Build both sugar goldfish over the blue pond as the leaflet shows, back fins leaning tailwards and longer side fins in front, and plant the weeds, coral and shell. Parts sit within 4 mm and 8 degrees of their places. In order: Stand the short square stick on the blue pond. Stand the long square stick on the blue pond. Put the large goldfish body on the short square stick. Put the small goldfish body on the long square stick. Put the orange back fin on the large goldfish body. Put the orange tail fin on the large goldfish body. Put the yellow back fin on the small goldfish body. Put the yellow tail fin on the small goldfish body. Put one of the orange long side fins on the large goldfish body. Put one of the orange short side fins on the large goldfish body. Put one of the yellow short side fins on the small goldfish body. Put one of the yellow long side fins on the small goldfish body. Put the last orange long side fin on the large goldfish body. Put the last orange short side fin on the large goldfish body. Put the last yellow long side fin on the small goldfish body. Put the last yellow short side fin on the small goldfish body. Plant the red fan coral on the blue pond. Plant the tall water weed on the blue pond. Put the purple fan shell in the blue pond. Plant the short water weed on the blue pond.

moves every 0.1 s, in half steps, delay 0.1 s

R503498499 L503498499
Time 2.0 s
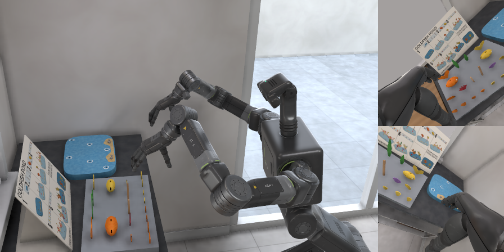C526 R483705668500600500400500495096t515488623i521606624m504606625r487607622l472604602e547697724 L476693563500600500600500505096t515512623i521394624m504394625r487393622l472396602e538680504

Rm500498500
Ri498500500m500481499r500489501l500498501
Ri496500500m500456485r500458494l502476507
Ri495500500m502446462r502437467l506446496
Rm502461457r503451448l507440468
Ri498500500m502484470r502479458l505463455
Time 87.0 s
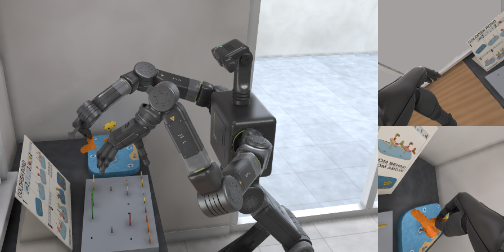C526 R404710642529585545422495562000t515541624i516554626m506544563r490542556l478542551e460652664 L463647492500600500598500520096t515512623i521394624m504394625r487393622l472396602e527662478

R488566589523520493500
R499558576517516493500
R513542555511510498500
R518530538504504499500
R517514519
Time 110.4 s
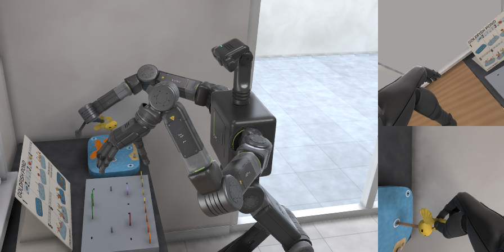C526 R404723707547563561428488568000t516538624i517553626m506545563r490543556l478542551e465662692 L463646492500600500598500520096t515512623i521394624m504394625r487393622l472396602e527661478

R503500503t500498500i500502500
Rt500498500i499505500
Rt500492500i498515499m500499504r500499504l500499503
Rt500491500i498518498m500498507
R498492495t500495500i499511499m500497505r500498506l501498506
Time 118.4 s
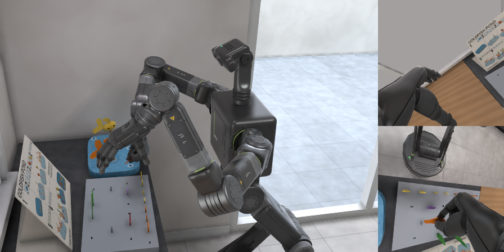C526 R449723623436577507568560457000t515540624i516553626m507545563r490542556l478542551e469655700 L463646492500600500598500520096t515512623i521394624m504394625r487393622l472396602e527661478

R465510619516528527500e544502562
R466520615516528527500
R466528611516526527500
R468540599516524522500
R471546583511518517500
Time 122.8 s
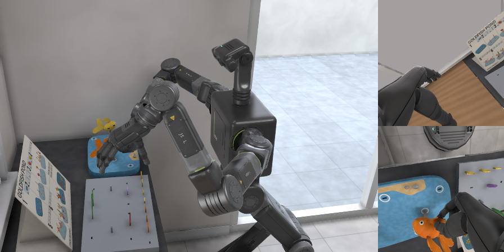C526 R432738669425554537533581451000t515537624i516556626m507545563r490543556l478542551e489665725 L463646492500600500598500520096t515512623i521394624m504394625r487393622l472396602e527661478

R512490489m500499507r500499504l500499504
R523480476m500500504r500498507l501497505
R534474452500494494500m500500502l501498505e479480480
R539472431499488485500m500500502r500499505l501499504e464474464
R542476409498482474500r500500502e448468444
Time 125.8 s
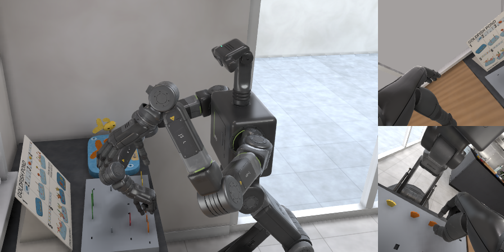C526 R470750570508600501599492509008t515530624i515563626m506543574r490540566l478539560e464689635 L463647492500600500598500520096t515512623i521394624m504394625r487393622l472396602e527661478

R501532504t500505500i501492499
R503526503496500499500t500505500i501493499
R501514503t500505500i500494500
Rt500505500i500496500
Rt500502499i500498499
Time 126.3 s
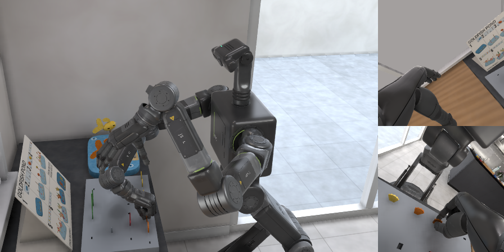C526 R470756570509600497599491508000t515537625i516554626m506543574r490540566l478539560e465692636 L463647492500600500598500520096t515512623i521394624m504394625r487393622l472396602e527661478

Rt501506498i501493497m500501499r500500498l501501499e503508499
R501496503t501510496i502489495m500500497r500500497l501500497
R501490503t502512496i502491496m500500497r500500497l501500497e502510501
R501478503t502513495i502492496m500500497r500500497l501500497
R499466504500502500500i501493496m500500497r500500497
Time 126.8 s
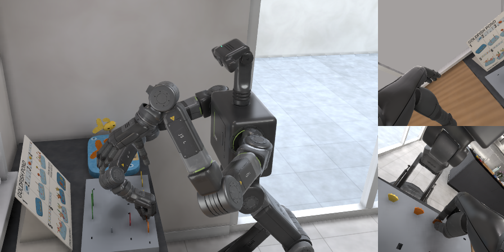C526 R470755570509600497599491508000t515537625i517550625m506543571r490540563l479539557e465693636 L463646492500600500598500520096t515512623i521394624m504394625r487393622l472396602e527661478

R495452513504508506500t502512496m500500497r500500497l500500498
R488444528509516511500
R477444549518526521500t502510497i502490496m500500497r500501497l500500498
R465454570524536528500
R457468582529544531500m500500497r500501497l500501498
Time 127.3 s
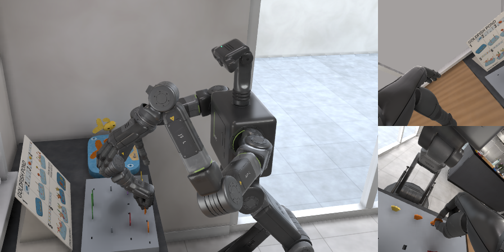C526 R466744576500600505600500496000t515539624i517553625m506544567r490540559l479539554e460684646 L463646492500600500598500520096t515512623i521394624m504394625r487393622l472396602e527661478

R452478589531546534500
R450486590531546534500m500501498r500501498l500501499
R449490592531544534500
R450494590528544535500
R449496592530544536500m500501499r499501499l500501499
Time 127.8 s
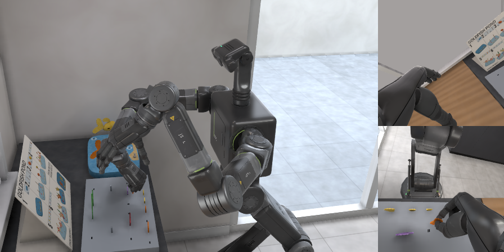C526 R453740598480592533588532464000t515539624i517553625m506544564r490542557l478541552e458673663 L463647492500600500598500520096t515512623i521394624m504394625r487393622l472396602e527661478

R446496594530546536500
R446498594531546534500
R444498593531546534500
R446498594531544534500
R444496593530544536500
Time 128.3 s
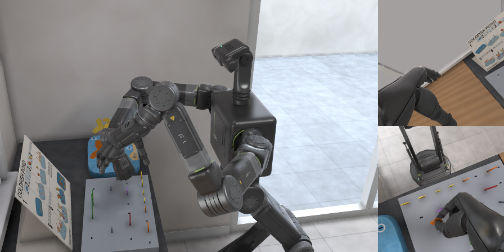C526 R441739619474576560560561449000t515539624i517553625m506545563r489542556l478541551e459667671 L463646492500600500598500520096t515512623i521394624m504394625r487393622l472396602e527661478

R444496593530544536500
R443496592530544536500
R444498593529544533500
R453500587524536529500
R464502580518526521500
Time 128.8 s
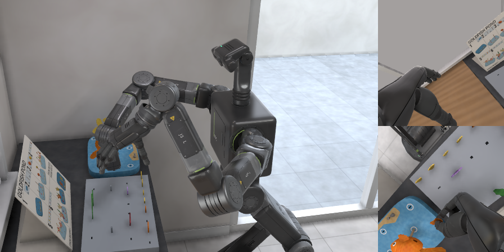C526 R428738642482551584520586452000t515539624i517553625m506545563r489542556l478541551e460664676 L463646492500600500598500520096t515512623i521394624m504394625r487393622l472396602e527661478

R478506564511514512500
R488508547504506506500
R498508525
R500502511
hold
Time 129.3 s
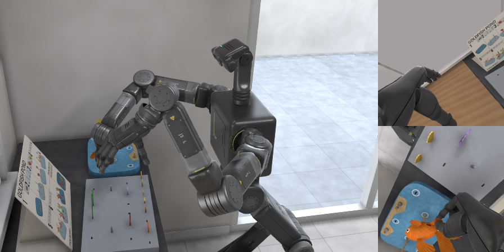C526 R422739656489542590505591458000t515539624i517553625m506545563r489542556l478541551e461665681 L463646492500600500598500520096t515512623i521394624m504394625r487393622l472396602e527661478

hold
R503500503501498503500
R504504506504496508500
R503504510505494510500
R501504509
R501500509
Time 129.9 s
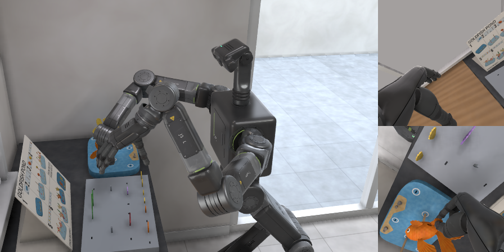C526 R422740657484539591502592461000t515539624i517553625m506545563r489542556l478541551e461664682 L463647492500600500598500520096t515512623i521394624m504394625r487393622l472396602e527661478

R500502511
R500502513
R499502515
R501502515
R501504515
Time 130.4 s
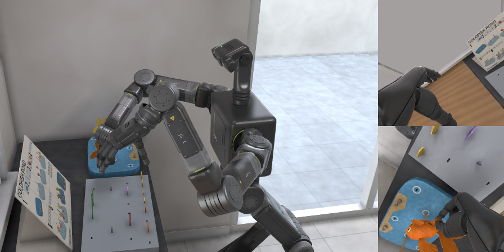C526 R422741659484539591502592461000t515539624i517553625m506545563r489542556l478541551e461665684 L463647492500600500598500520096t515512623i521394624m504394625r487393622l472396602e527661478

R500504513
R500504513t503509497r500501500
R500502513
R502502513
R500502511
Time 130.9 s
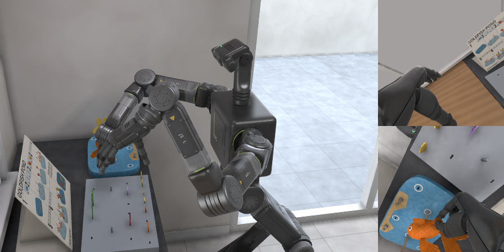C526 R422742661484539591502592461000t515539624i517553625m506545563r490543556l478542551e462665685 L463646492500600500598500520096t515512623i521394624m504394625r487393622l472396602e527661478

hold
hold
hold
R502500505t501505499i501494498
Rt499500500i500499500e501492498
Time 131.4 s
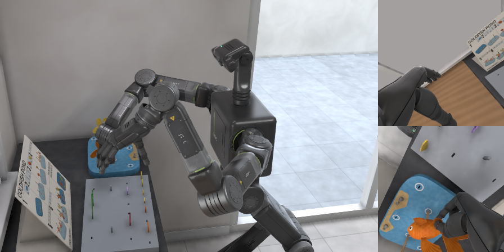C526 R422742663484539591502592461000t515539624i517553625m506545563r490543556l478542551e462665686 L463647492500600500598500520096t515512623i521394624m504394625r487393622l472396602e527661478

Rt500499500i500501500
Rt501499500i500502500
R501500504t501498500i500503500
Rt500498500
Rt500493500i499508500m500498503r500498503l501499503
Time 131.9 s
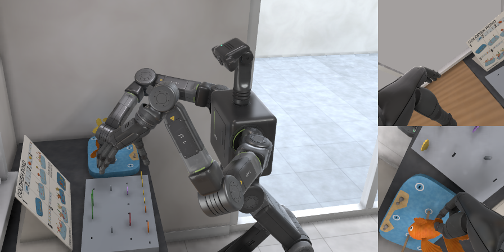C526 R422742663484539591502592461000t515535624i517556625m506545563r490543556l478542551e462664686 L463647492500600500598500520096t515512623i521394624m504394625r487393622l472396602e527661478

R503496499i499508500m500499504r500497504l500499503
R503492484t500496500i499506500m500499507r500498506l501497504
R509486469498498499500i499503500l501499504
R518486453489488496500m500500502
R530490449478474490500m500500502r500500502l500501503
